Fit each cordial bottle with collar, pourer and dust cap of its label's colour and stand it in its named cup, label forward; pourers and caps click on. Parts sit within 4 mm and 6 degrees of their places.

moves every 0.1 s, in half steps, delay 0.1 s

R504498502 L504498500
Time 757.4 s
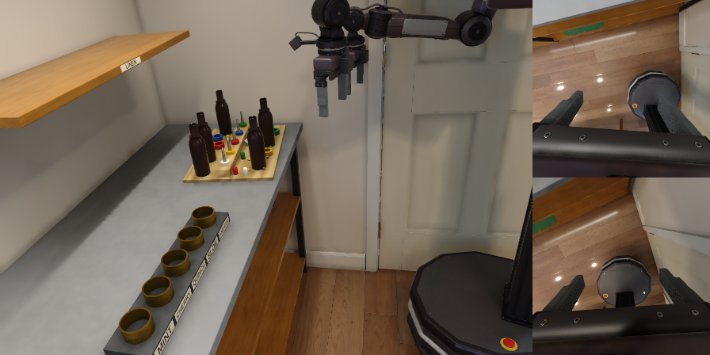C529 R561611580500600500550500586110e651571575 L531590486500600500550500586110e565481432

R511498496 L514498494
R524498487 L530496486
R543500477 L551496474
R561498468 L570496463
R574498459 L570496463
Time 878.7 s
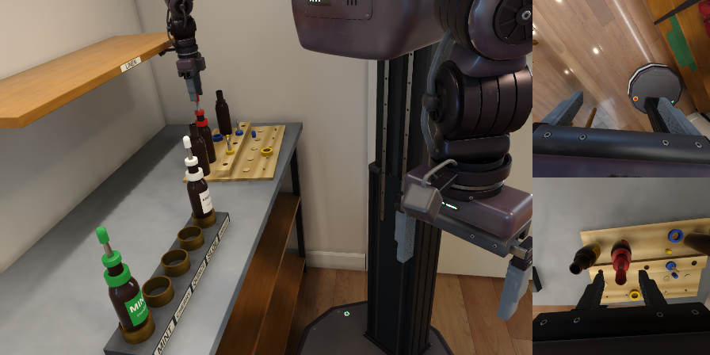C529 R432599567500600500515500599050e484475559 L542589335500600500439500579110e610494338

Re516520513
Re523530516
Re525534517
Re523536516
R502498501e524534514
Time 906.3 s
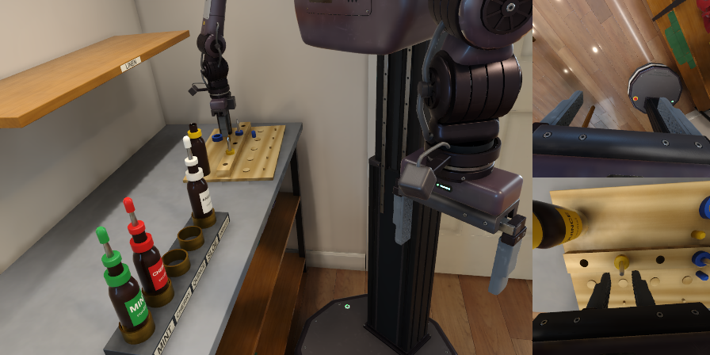C529 R451633564500600499510501599031e473490566 L543589343500600500439500579110e612494346

hold
hold
R500516500
R500536500
R500550500
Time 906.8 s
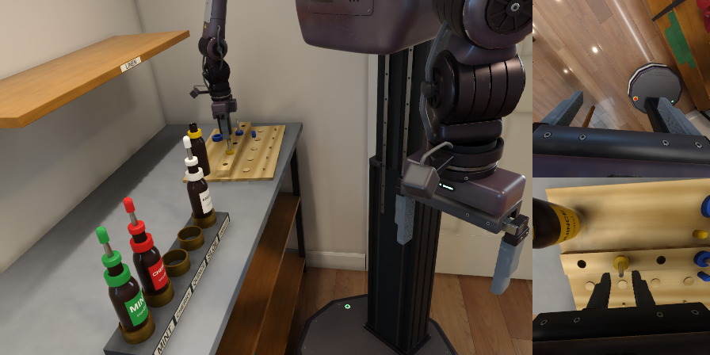C529 R452636564500600500510500599031e471492566 L544589343500600500439500579110e612494346

R502554501
R504544502
R502528501
R502512501
R503502499
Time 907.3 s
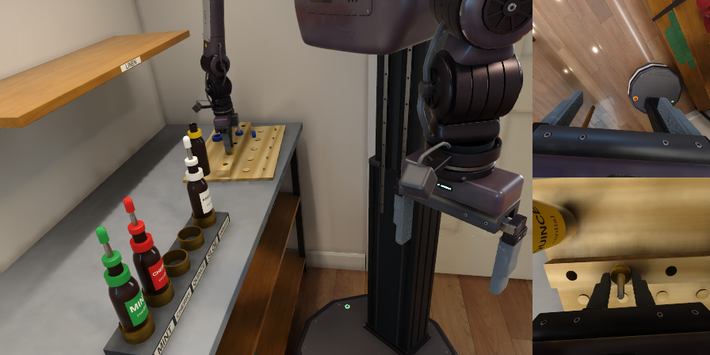C529 R452647564500600500510500599031e463502562 L544589343500600500439500579110e612494347

hold
R503498499500500500470
hold
R502500501
hold
hold
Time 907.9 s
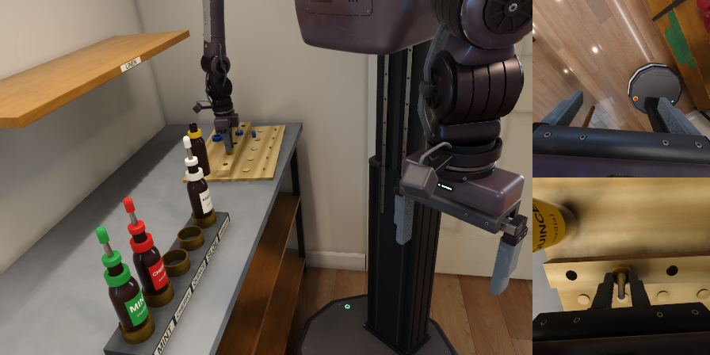C529 R452647564500600500510500599015e463503562 L544589343500600500439500579110e612494347

R502498501
hold
hold
R502476501
R502448501
R501414498
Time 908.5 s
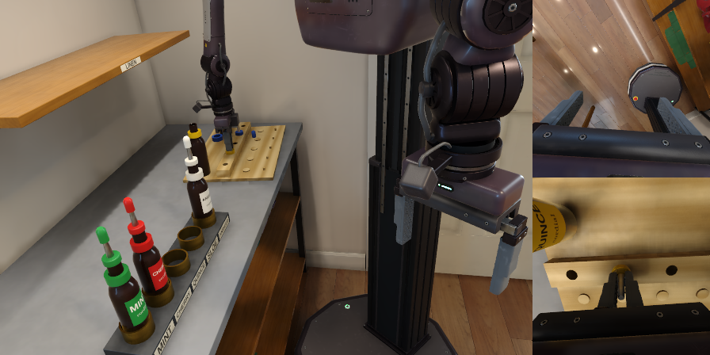C529 R452645564500600500510500599011e464501563 L544589343500600500439500579110e612494347

R498390495
R490378488e578414519
R481378479
R465386467
R449400454
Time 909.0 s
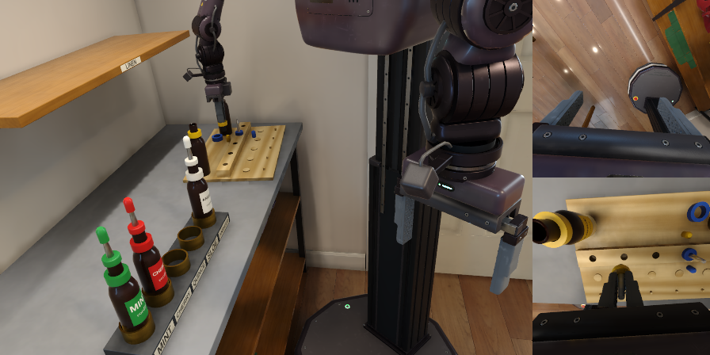C529 R449617562499600500510500599011e482479568 L544589343500600500439500579110e612495347

R432430439
R424460433
R437488444
R458506463
R481508484
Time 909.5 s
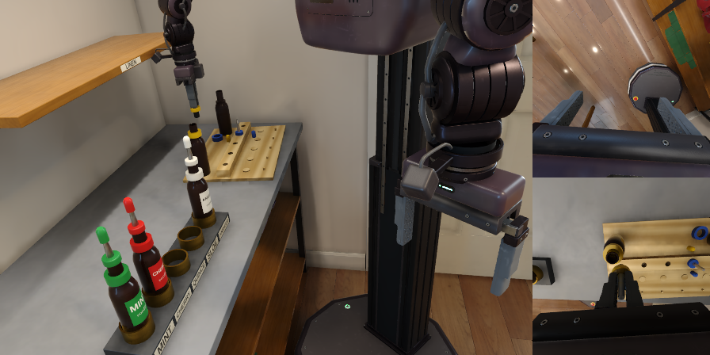C529 R432600547500600500510500599011e481478567 L544589343500600500439500579110e612494346

hold
hold
hold
R502504496
R502512496
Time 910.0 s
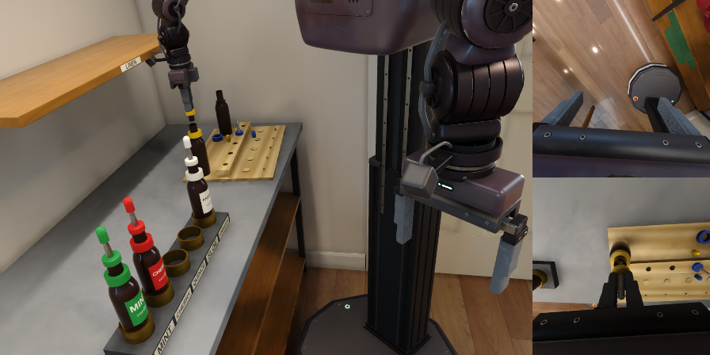C529 R430601545500600500510500599011e479480567 L544589343500600500439500579110e613495347

R503524499
R502530501
R502520501
hold
hold
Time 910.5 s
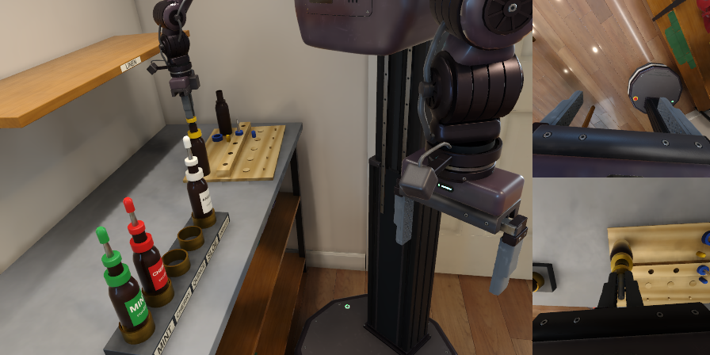C529 R429607544500600500510500599011e476483566 L544589343500600500439500579110e613495347

hold
R504512502
R504524502
R502526501
R502520501
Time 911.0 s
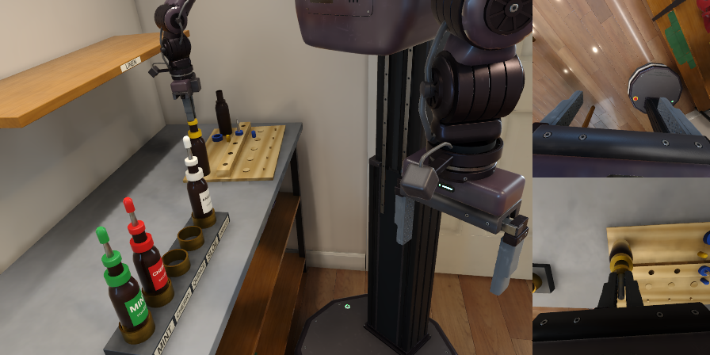C529 R430610545500600500510500599011e474484566 L544589343500600500439500579110e613495347

R504524500
R504528502
R504528502
R504526502
R504516502
